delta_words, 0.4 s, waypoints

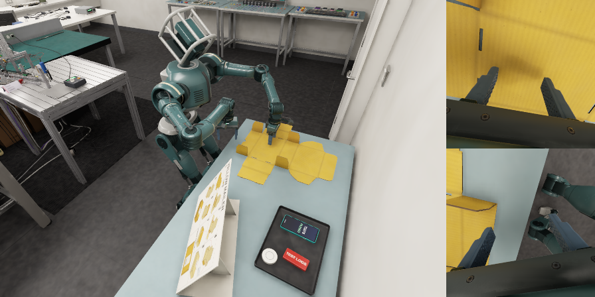R 15 829 1047, 0 100 0, -100 0 0, 83. L 276 890 1101, 1 100 1, -45 1 -89, 66. Base. Camera 926, -1 66 75, 100 1 0

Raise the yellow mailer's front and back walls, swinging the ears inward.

R left 22 down 34 away 8 cw 27 open 27 L right 1 down 1 away 1 open 32 B500500500
